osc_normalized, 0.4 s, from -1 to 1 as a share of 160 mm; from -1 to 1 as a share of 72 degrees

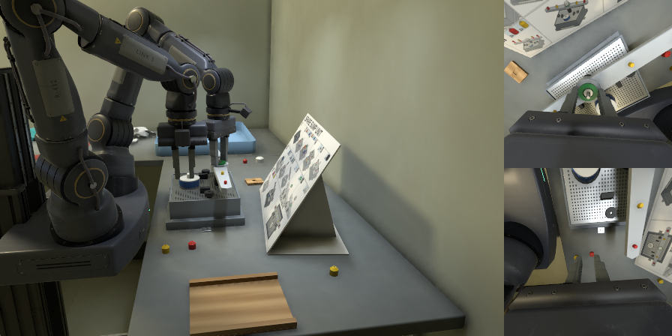R 292 -140 171, 0 0 -100, 100 1 0, 22. L 389 38 151, 0 0 -100, -64 -77 0, 36. Base. Camera 309 -995 451, 16 94 -30, 99 -17 1

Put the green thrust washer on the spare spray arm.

[0.011, -0.061, -0.022, 0.000, 0.001, -0.181, 0.31, 0.000, -0.003, 0.002, 0.000, 0.000, 0.000, 0.07, 0.000, 0.000, 0.000]
